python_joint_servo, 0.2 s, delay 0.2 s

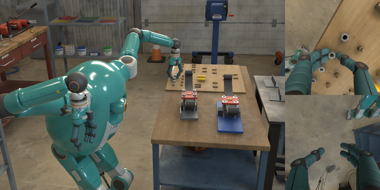R joints 115 136 -63 122 121 -108 -71, 267 -460 233, 0 0 -100, 0 100 0, 40, tips 0 -29 145, 12 28 146, -12 28 146. L joints 105 136 -114 79 -65 69 2, 179 745 29, -1 1 -100, 71 71 0, 17, tips 0 18 146, 12 -16 147, -12 -17 147. Torso joints 383. Base. Camera 917 -1311 886, -40 82 -41, 91 42 -4
right.servo_j([2.004, 2.370, -1.097, 2.131, 2.113, -1.882, -1.232])
right.gripper.move(0.040)
right.move_thumb(0.000, -0.029, 0.145)
right.move_index(0.012, 0.028, 0.146)
right.move_middle(-0.012, 0.028, 0.146)
left.servo_j([1.831, 2.382, -1.982, 1.383, -1.136, 1.207, 0.043])
left.gripper.move(0.017)
left.move_thumb(0.000, 0.018, 0.146)
left.move_index(0.012, -0.016, 0.147)
left.move_middle(-0.012, -0.017, 0.147)
torso.move(0.383)
base.move(0.000, 0.000, 0.000)

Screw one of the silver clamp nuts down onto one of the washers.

right.servo_j([2.004, 2.369, -1.096, 2.131, 2.113, -1.882, -1.231])
right.gripper.move(0.041)
right.move_middle(-0.012, 0.027, 0.146)
left.servo_j([1.831, 2.382, -1.983, 1.384, -1.137, 1.206, 0.044])
left.gripper.move(0.000)
left.move_thumb(0.000, 0.013, 0.145)
left.move_index(0.012, -0.010, 0.147)
left.move_middle(-0.012, -0.011, 0.147)
